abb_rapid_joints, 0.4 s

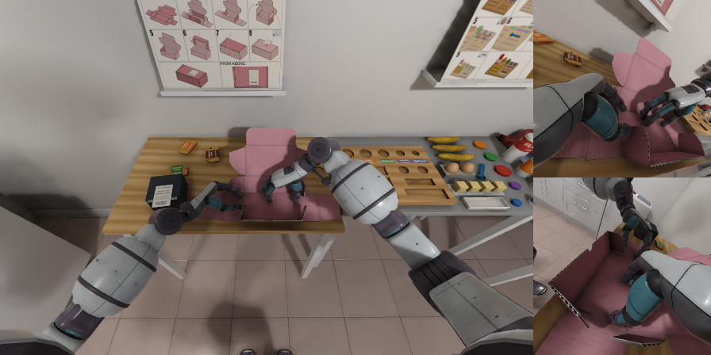R joints 38 27 -36 95 71 -82 -53, 576 -59 24, -8 3 -100, 0 100 3, 70, tips 21 13 153, 30 103 155, 5 104 155. L joints 7 36 -20 108 73 -28 27, 554 105 43, 5 -89 -46, -100 -6 1, 29, tips 22 -34 153, 30 -83 155, 6 -83 154. Torso joints 547. Base. Head 0 52. Camera 130 0 719, 62 0 -79, 0 -100 0
T_ROB_R: MoveAbsJ [38.5,27.1,-35.8,94.7,71.0,-81.8,-53.1], vmax, fine, tool0;
T_ROB_R: g_MoveTo 70.2;
T_ROB_R: Set_thumb [21.3,12.7,153.0];
T_ROB_R: Set_index [29.7,102.9,154.7];
T_ROB_R: Set_middle [5.3,103.5,154.5];
T_ROB_L: MoveAbsJ [7.2,36.0,-20.1,107.8,73.3,-28.3,27.5], vmax, fine, tool0;
T_ROB_L: g_MoveTo 29.2;
T_ROB_L: Set_thumb [21.5,-33.7,153.3];
T_ROB_L: Set_index [29.9,-83.2,154.7];
T_ROB_L: Set_middle [5.6,-83.4,154.4];
Set_torso [546.8];
Set_base [0.0,0.0,0.0];
Set_head [0.0,52.0];

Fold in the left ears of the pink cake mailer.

T_ROB_R: MoveAbsJ [38.2,26.8,-35.7,93.3,71.6,-81.5,-54.2], vmax, fine, tool0;
T_ROB_R: g_MoveTo 69.3;
T_ROB_R: Set_thumb [21.4,13.3,153.2];
T_ROB_R: Set_index [29.7,103.1,154.7];
T_ROB_R: Set_middle [6.3,104.0,155.5];
T_ROB_L: MoveAbsJ [16.4,42.0,-21.5,101.7,77.8,-37.1,21.6], vmax, fine, tool0;
T_ROB_L: g_MoveTo 30.6;
T_ROB_L: Set_thumb [21.7,-33.1,153.6];
T_ROB_L: Set_index [29.9,-83.4,154.8];
T_ROB_L: Set_middle [5.7,-82.7,154.4];
Set_torso [546.0];
Set_base [-0.1,-0.1,0.0];
Set_head [-0.1,52.0];
